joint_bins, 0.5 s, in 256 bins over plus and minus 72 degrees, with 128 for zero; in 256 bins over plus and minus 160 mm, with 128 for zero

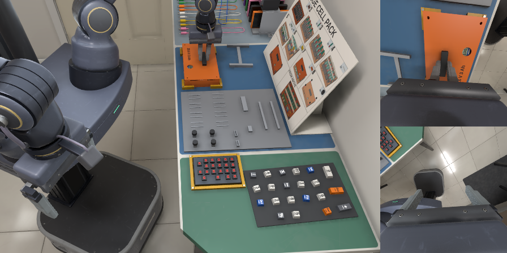R joints -20 -4 -16 116 -22 70 12, 327 -262 277, 0 0 -100, 0 -100 0, 110. L joints 50 25 9 116 -37 31 -75, 310 439 52, 0 -1 -100, -89 -45 1, 15. Torso joints 541. Base. Camera 629 -432 777, -25 58 -77, 92 40 1

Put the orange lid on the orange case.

128 128 128 128 128 128 128 255 127 129 127 128 127 127 129 70 128 128 128 128
